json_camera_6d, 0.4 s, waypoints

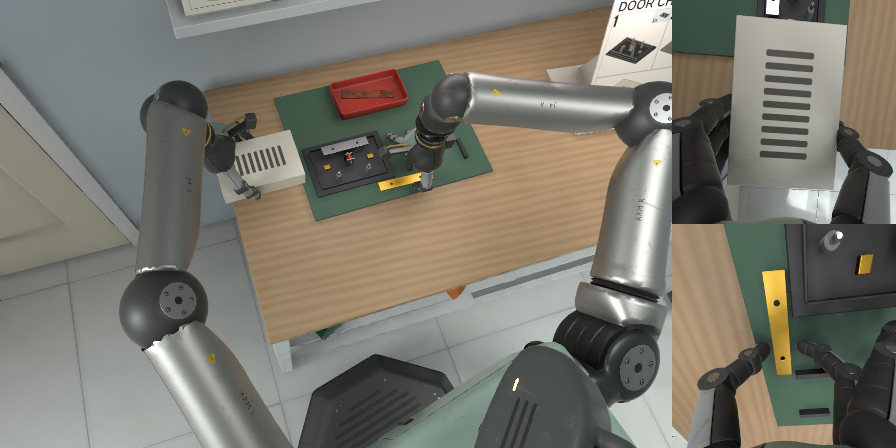R 168 -107 1073, -7 38 92, -28 -89 35, 29, tips 0 -25 145, 23 101 131, 0 22 146, -23 98 133. L -176 -111 968, 36 22 91, 31 89 -34, 99, tips 0 59 145, 23 -57 146, 0 -57 146, -23 -57 146. Base. Camera 967, 7 -37 -93
{"right": {"position": [0.168, -0.107, 1.073], "rotation": [-0.957, 0.236, -0.166, -0.281, -0.894, 0.349], "gripper": 0.029, "thumb": [0.000, -0.025, 0.145], "index": [0.023, 0.101, 0.131], "middle": [0.000, 0.022, 0.146], "ring": [-0.023, 0.098, 0.133]}, "left": {"position": [-0.176, -0.111, 0.968], "rotation": [0.880, -0.405, -0.247, 0.313, 0.887, -0.339], "gripper": 0.099, "thumb": [0.000, 0.059, 0.145], "index": [0.023, -0.057, 0.146], "middle": [0.000, -0.057, 0.146], "ring": [-0.023, -0.057, 0.146]}, "base": [0.000, 0.000, 0.000]}

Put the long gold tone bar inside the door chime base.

{"right": {"position": [0.168, -0.105, 1.077], "rotation": [-0.957, 0.237, -0.166, -0.281, -0.894, 0.350], "gripper": 0.021, "thumb": [0.000, -0.019, 0.146], "index": [0.023, 0.103, 0.129], "middle": [0.000, 0.017, 0.147], "ring": [-0.023, 0.103, 0.129]}, "left": {"position": [-0.175, -0.111, 0.969], "rotation": [0.883, -0.403, -0.241, 0.313, 0.887, -0.338], "gripper": 0.084, "thumb": [0.000, 0.023, 0.143], "index": [0.023, -0.034, 0.146], "middle": [0.000, -0.032, 0.146], "ring": [-0.023, -0.032, 0.146]}, "base": [0.000, 0.000, 0.000]}
